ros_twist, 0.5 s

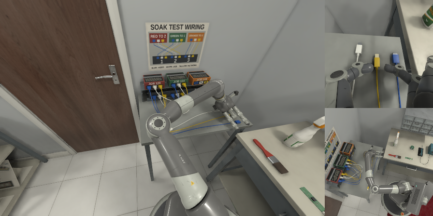R 680 -100 28, 18 -62 -76, -91 -40 11, 26, tips 0 -26 158, 30 125 157, 0 23 160, -30 125 157. Base. Head 17 41. Camera 37 207 558, 71 20 -67, 28 -96 1

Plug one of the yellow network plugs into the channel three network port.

twist: {linear: {x: 0.007, y: -0.012, z: -0.042}, angular: {x: 0.00, y: 0.00, z: 0.03}}
gripper: {position: 0.026}
thumb: {thumb_x: 0.000, thumb_y: 0.000, thumb_z: 0.000}
index: {index_x: 0.000, index_y: 0.000, index_z: 0.000}
middle: {middle_x: 0.000, middle_y: 0.000, middle_z: 0.000}
ring: {ring_x: 0.000, ring_y: 0.000, ring_z: 0.000}
cmd_vel: {linear: {x: 0.000, y: 0.000}, angular: {z: 0.000}}
head: {pan: 0.00, tilt: 0.00}
